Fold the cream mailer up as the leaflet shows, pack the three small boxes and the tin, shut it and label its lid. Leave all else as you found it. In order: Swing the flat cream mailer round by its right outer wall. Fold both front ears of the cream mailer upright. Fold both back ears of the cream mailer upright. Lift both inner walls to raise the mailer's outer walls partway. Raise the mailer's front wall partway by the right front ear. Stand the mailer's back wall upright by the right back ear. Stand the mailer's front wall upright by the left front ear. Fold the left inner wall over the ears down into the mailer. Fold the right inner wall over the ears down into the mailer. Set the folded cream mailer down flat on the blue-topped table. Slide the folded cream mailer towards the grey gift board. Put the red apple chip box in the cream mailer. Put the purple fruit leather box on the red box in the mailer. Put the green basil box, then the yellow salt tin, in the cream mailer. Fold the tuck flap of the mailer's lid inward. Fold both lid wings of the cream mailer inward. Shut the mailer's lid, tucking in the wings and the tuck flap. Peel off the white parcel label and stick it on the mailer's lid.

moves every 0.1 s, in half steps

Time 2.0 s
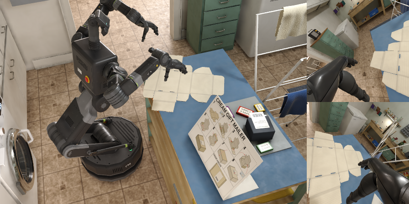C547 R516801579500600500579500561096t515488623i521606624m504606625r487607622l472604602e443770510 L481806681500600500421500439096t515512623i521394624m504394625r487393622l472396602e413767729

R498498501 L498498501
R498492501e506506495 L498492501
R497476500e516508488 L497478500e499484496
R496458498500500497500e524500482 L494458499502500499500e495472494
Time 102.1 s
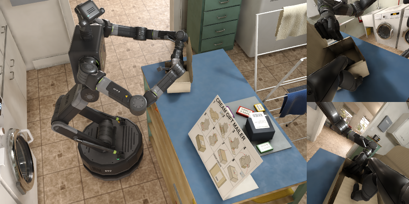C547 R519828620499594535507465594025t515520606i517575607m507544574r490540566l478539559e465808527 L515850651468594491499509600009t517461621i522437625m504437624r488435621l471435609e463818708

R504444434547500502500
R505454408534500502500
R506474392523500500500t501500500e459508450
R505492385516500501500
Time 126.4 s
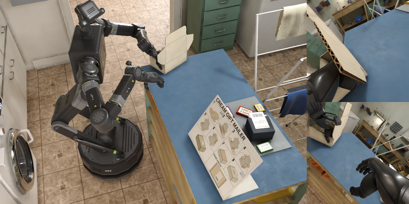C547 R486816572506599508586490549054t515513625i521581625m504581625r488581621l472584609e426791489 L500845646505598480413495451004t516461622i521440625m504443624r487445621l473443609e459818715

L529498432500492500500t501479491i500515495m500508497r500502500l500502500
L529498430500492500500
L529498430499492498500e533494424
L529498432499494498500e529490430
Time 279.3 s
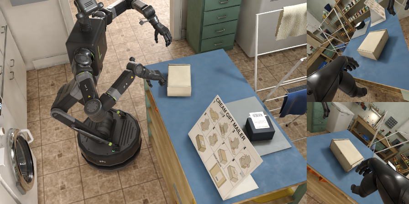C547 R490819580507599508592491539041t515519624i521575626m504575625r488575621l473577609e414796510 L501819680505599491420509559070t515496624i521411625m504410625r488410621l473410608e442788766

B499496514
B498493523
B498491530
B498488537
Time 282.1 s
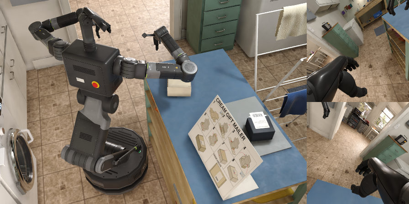C547 R491819672495599509490491599041t515519624i521575626m504575625r488575621l473577609e536796579 L399818712510599502420509441070t515496624i521411625m504410625r488410621l473410608e299788681

B499493523
B499496515
B499498507
hold
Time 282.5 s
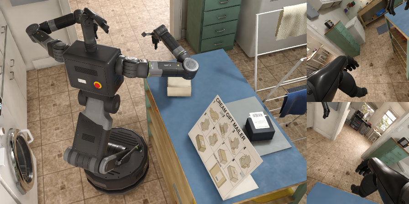C547 R489819675494599509485491598041t515519624i521575626m504575625r488575621l473577609e538796584 L395818710510599502423509437070t515496624i521411625m504410625r488410621l473410608e296788675

hold
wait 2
Ri500501500
Rt500495501i500507501m500503500r500496499l500499500
Rt500484502i501517502m500513502r501480490l502489498
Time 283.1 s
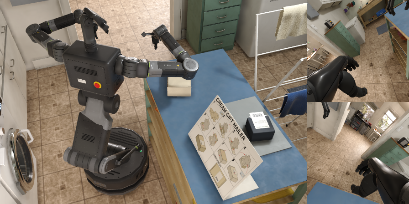C547 R489819675494599509485491598041t515519624i521575626m504575625r488575621l473577609e538796584 L395819711510599502423509437070t515496624i521411625m504410625r488410621l473410608e296788675

Rt500475500i502526499m501524501r502466469l504472486
Rt501475498i502524497m502527499r502470452l506463465
Rt500483497m502519498r502485459l504474456
Rr501498475l501490466
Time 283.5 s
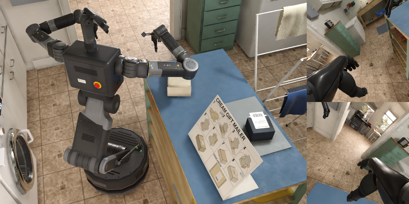C547 R489819675494599509485491598096t515491624i523605625m506603626r490539576l479539577e538796584 L395819711510599502423509437070t515496624i521411625m504410625r488410621l473410608e296788675

Rt500497499
Rl501501495
R504498499500502500500t500501501i500498501m500498500l501500498
R540496497503516500500t500507501i500492501m500492500r500500499
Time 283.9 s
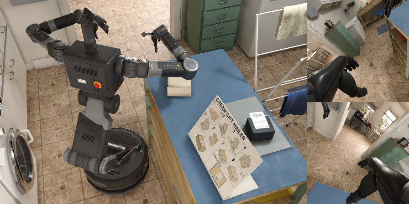C547 R489819675494599509485491598096t515488623i523606624m506606625r490540567l479539561e538796584 L395819711510599502423509437070t515496624i521411625m504410625r488410621l473410608e296788675

R585496495507534500500t500513501i500488501m500488500l500500499
R617494488510548497500t500514501i501489500m500488500
R629494481510556497500m500488500
R630492473513558497500i500493499m500488500
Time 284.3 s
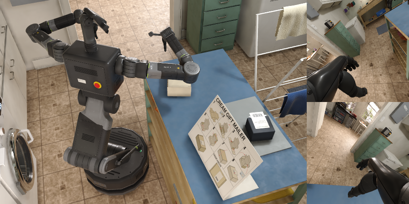C547 R511818673499599516515485598073t515503626i524592626m506591625r490540566l479539560e539792571 L395818710510599502423509437070t515496624i521411625m504410625r488410621l473410608e296788675

R629494464513558497500t500502498i500489500m500488500
R626492454514560495500t500508499i500488500m500488500
R621492447512560493500t500512500i500488500m500488500
R616492434513560490500t500512500i500488500m500489500
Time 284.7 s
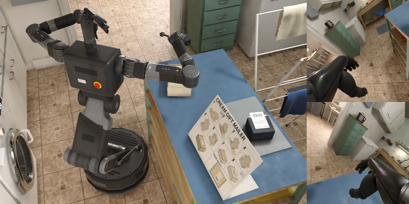C547 R537817664510597523553475581053t515510624i524579625m506576625r490540566l479539560e537785556 L395818710510599502423509437070t515496624i521411625m504410625r488410621l473410608e296788675

R610494420513562490500t500511500i500493500m500495500
R603494411513562490500t500510500i500495500m500497500
R598494407511562491500t500502500m500497500
R595494404511562491500t501512498i499491499m500492498r500501498l500500498e480472460
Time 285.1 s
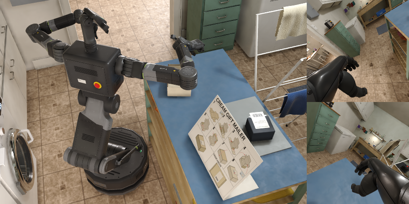C547 R559816646526594523580465549034t515522624i524571625m506570625r490540566l479539560e532775544 L395818710510599502423509437070t515496624i521411625m504410625r488410621l473410608e296788675

R597492403511562489500t500502500i500498500m500499500r500501500l501500500e482480466
R595492404510560487500t501508499i500496499m500497499r500500499l500500499
R597494406509560488500t500498501i501503500m500504501r500500501l500500501
R598494404509560488500i500502500
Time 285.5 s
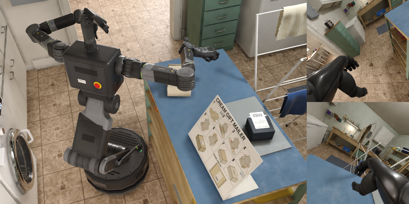C547 R580814625543589516589456508024t516528624i524567625m506566625r490540565l479539559e529771538 L395818710510599502423509437070t515496624i521411625m504410625r488410621l473410608e296788675

R598494404507558487500
R595496404507556487500
R591494402507556487500
R580494398505554486500
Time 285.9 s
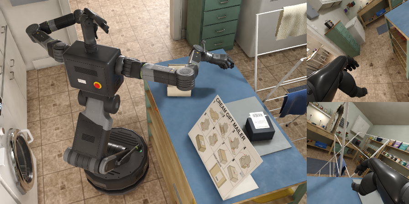C547 R600813604554584501581449470029t515525624i523569625m506569625r490540566l479539560e528771537 L395818710510599502423509437070t515496624i521411625m504410625r488410621l473410608e296788675

R570494391505554486500
R559494387505552486500
R551494380505552486500
R546494376503552488500
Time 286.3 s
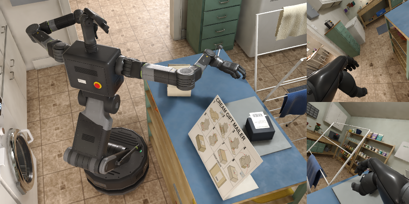C547 R612812583559580485562444445029t515525624i523569625m506569625r490541566l479539560e529771538 L395818710510599502423509437070t515496624i521411625m504410625r488410621l473410608e296788675

R545494375503550488500
R545496377502550486500
R544496380502548486500
R539506390501544489500
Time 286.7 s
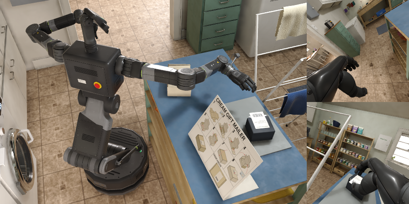C547 R623811553557574464529441425029t515525624i523569625m506569625r490541566l479539560e530772539 L395818710510599502423509437070t515496624i521411625m504410625r488410621l473410608e296788675

R536518399500538490500
R527534426500528493500
R517542454499518496500
R507532480500510497500
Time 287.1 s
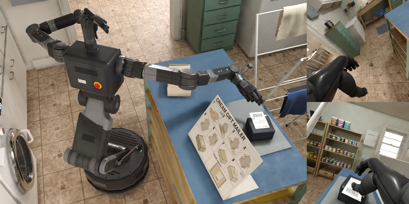C547 R629817535552571452509440420029t515525624i523569625m506569625r490541566l479539560e533778545 L395818710510599502423509437070t515496624i521411625m504410625r488410621l473410608e296788675

hold
hold
hold
hold
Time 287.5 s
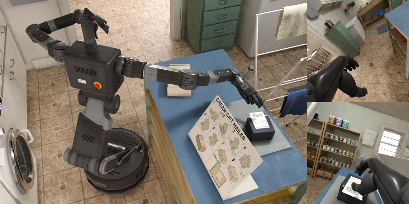C547 R629819534552571452507440420029t515525624i523569625m506569625r490541566l479539560e533779546 L395818710510599502423509437070t515496624i521411625m504410625r488410621l473410608e296788675

hold
R500498503
R501498504
R502498506
hold
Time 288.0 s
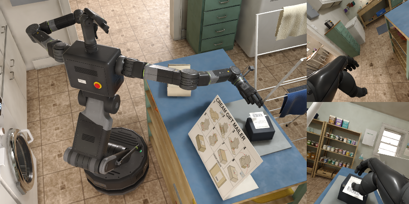C547 R629819535552571452507440420029t515525624i523569625m506569625r490541566l479539560e533779546 L395818710510599502423509437070t515496624i521411625m504410625r488410621l473410608e296788675

hold
hold
R496514501
R494530502
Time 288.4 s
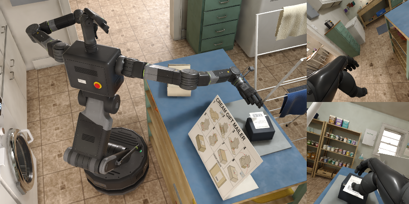C547 R629821535552571452507440420029t515525624i523569625m506569625r490541566l479539560e534780546 L395818710510599502423509437070t515496624i521411625m504410625r488410621l473410608e296788675

R492540503499500498500
R492540503
R496540501
R497536500
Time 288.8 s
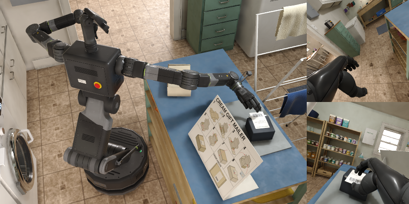C547 R628830535552570451507440421029t515525624i523569625m506569625r490541566l479539560e534782549 L395818710510599502423509437070t515496624i521411625m504410625r488410621l473410608e296788675

R498526497
R496514495
R498506491
R501500484
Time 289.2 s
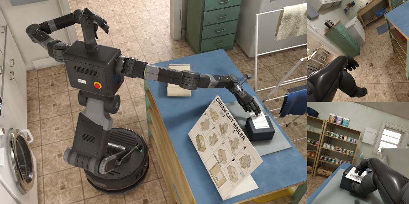C547 R628833533552570451507440421029t515525624i523569625m506569625r490541566l479539560e535784550 L395818710510599502423509437070t515496624i521411625m504410625r488410621l473410608e296788675

R501496482
R499494483t500502500i500498500m500497500
R500494493t500504499i500499500m500499499
R498492501t500508499i500498500m500497499r500500498l500500498
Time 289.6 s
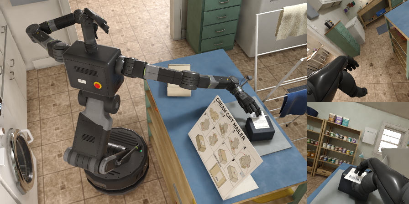C547 R629833531552570451507440420025t515527624i523568625m506567625r490541566l479539560e534783549 L395818710510599502423509437070t515496624i521411625m504410625r488410621l473410608e296788675

R498492507t500504500i500497500m500496500r500500501l501500500
R497494510i500496501r500500501
R499494508t500502501i500496501m500496501l500500501
R498494507t500503500i500495500m500496500
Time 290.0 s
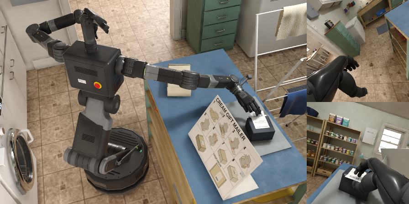C547 R629832532552570451507440420017t515531624i523564626m506563625r490540566l479539560e535783549 L395818710510599502423509437070t515496624i521411625m504410625r488410621l473410608e296788675

R498494507t500504500i500493499m500495500
R498496507t500505500i500493500m500495500
R498498507i500494500m500495500
R498498507t499504500i500495500m500495500
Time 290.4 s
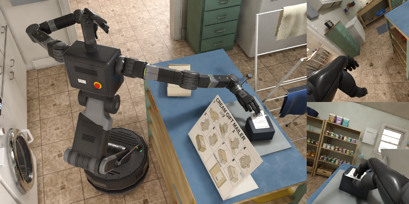C547 R628832533552570451507440421006t516536625i524556626m506558626r490540566l478539560e535783549 L395818710510599502423509437070t515496624i521411625m504410625r488410621l473410608e296788675

Rt499505500i500493500m500499500
R498496504t500501500i500497500m500498499
Rt501505498i499498499m500496498r500500499l500500499
R498494501t501508497i499498498m500493497r500500497l501500497
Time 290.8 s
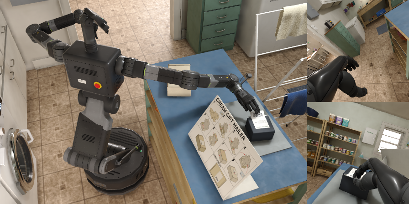C547 R628832533552570451507440421002t515538624i523552625m506558626r490540566l478539559e535783549 L395818710510599502423509437070t515496624i521411625m504410625r488410621l473410608e296788675

R498490494t501511496i499497498
R499482488i499496498m499493497r500500497
R500470480503502500500i499495498r500500497l501500497
R500462477507502502500
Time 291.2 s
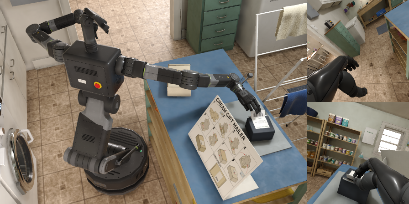C547 R629828530551571452507441420000t516541623i523553625m506554624r491540562l479539556e534781547 L395818710510599502423509437070t515496624i521411625m504410625r488410621l473410608e296788675

R499452473511500501500t499504499i499496499m500499500r500500497
R501444472514498502500r499500497l500500498
R502436466516500501500i499495498l500500498
R502434463514500502500t499502499i500497498m500499499r500501498l500501498e483476468
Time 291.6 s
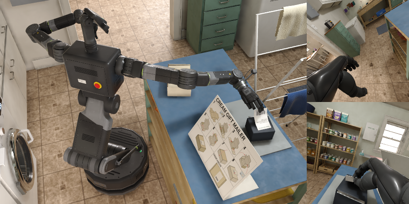C547 R629817524551576459507449414000t515541624i523551625m506554625r490540559l479539553e531774541 L395818710510599502423509437070t515496624i521411625m504410625r488410621l473410608e296788675

R502434463511500501500t500503499i500498499m500497498
R502436463510500500500t500504499m500496498r500501499l500501499
R502442470r499501499l500501499
R501452479
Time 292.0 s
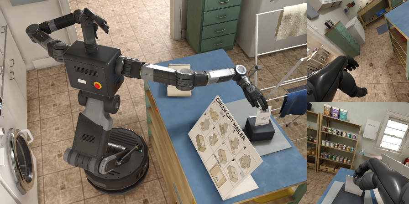C547 R630805517550578464508454411000t515540624i524552625m506553624r490541558l479541552e528770536 L395818710510599502423509437070t515496624i521411625m504410625r488410621l473410608e296788675

R499470488
Rt500505498i499496499r500501499l500501500
hold
hold
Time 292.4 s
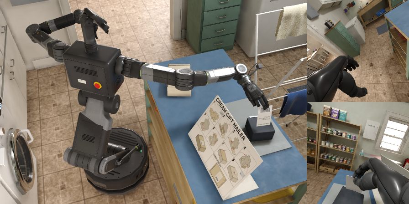C547 R630803516551578464508454411000t515540624i523552625m506553624r490542557l478542552e527769535 L395818710510599502423509437070t515496624i521411625m504410625r488410621l473410608e296788675

R486498544499488498500
R472496585498476497500
R459494614495466496500
R457494624494462495500t500507498m500496498r500501499
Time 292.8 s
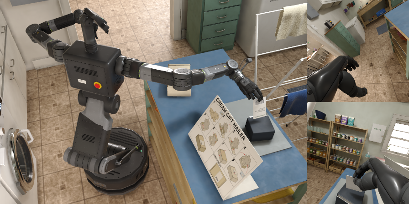C547 R626803530556577470519452414000t515540624i523551625m506553624r490542557l478542552e524765531 L395818710510599502423509437070t515496624i521411625m504410625r488410621l473410608e296788675

R458498629496460495500t500508498l500500499
R459498627496462495500t500509497m500495497
R458498629496460495500i499496498m499495498
R453496627495458494500t500509497i499495498
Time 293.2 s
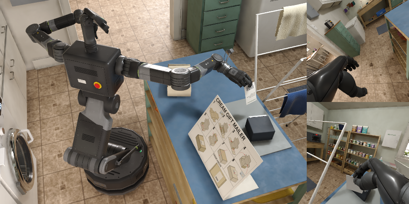C547 R617802560566574486542448426000t515541624i523552625m506553624r490543556l478542551e521763529 L395818710510599502423509437070t515496624i521411625m504410625r488410621l473410608e296788675

R446496620498458494500
R438496616498458494500
R435496613496458495500
R437496614495456494500
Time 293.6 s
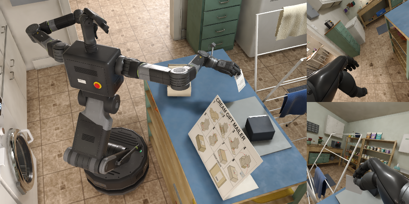C547 R605802584571571505560444443000t515540624i524551625m506552624r490543556l478542551e521762529 L395818710510599502423509437070t515496624i521411625m504410625r488410621l473410608e296788675

R443498619497454492500
R451498621498454494500
R457498624498454494500
R461496623498454494500
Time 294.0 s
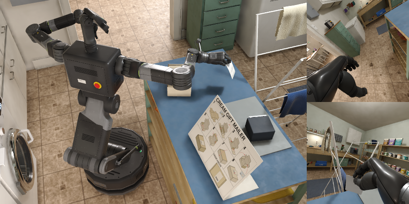C547 R595802610569568526572440466000t515540624i524551625m506552624r490543556l478542551e523764531 L395818710510599502423509437070t515496624i521411625m504410625r488410621l473410608e296788675

R462496625500454493500
R460498622500454493500
R454498624500452493500
R447496619500452493500
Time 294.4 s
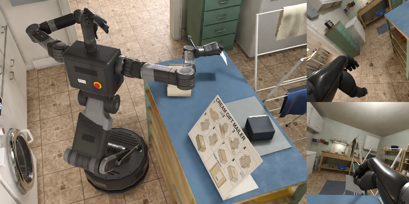C547 R586801636560565547576436491000t515540624i524551625m506552624r490543556l478542551e529770538 L395818710510599502423509437070t515496624i521411625m504410625r488410621l473410608e296788675

R440496612501454494500
R431498604501454494500i499496499m500494497
R423496600501452492500
R416496597501452492500
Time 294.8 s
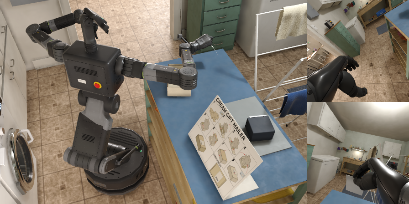C547 R571801658544562565572432516000t515540624i524552625m506552624r490543556l478542551e533776544 L395818710510599502423509437070t515496624i521411625m504410625r488410621l473410608e296788675

R411498588502454493500
R403496580502452493500
R395496570502452493500
R389496565502452493500
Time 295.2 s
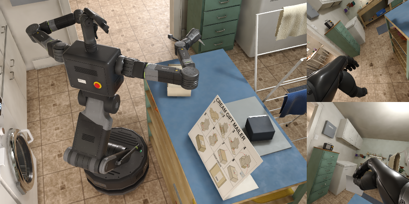C547 R551800675523560577559429538000t515540624i524552626m506552624r490543556l478542551e535782551 L395818710510599502423509437070t515496624i521411625m504410625r488410621l473410608e296788675

R385498561502454493500
R384498556504454495500
R384496546504454495500t500508497m500496497
R379496540502454496500t500509497m500495497
